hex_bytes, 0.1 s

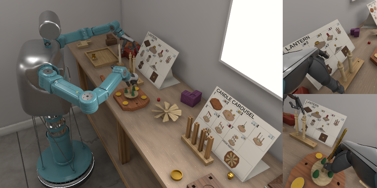R -67 954 1413, -15 93 33, 87 -3 49, 3, tips 16 34 124, 16 60 125, 6 45 63. L -84 901 1772, 5 93 -37, -99 0 -13, 72, tips 15 12 123, 16 -106 123, 6 -43 74. Base. Camera 1084, 0 59 81, 100 0 0

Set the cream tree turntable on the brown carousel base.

800800800800800800FFF800800800800800800800800800800800800800800800414800800800800800800800800800800800800
